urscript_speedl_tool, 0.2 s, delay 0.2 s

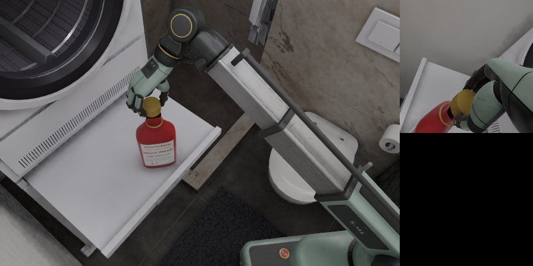R -93 656 485, 1 100 0, -84 0 -54, 39, tips 15 21 124, 21 75 126, 3 75 125, -12 68 122. Camera 951, 4 85 53, 100 -4 0

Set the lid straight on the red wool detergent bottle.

speedl(in_tool([0.010, 0.004, 0.022, 0.00, 0.00, 0.00]), a=5)
rq_move(191)
set_thumb([0.000, 0.000, 0.000])
set_index([0.000, 0.000, 0.000])
set_middle([0.000, 0.000, 0.000])
set_ring([0.000, 0.000, 0.000])
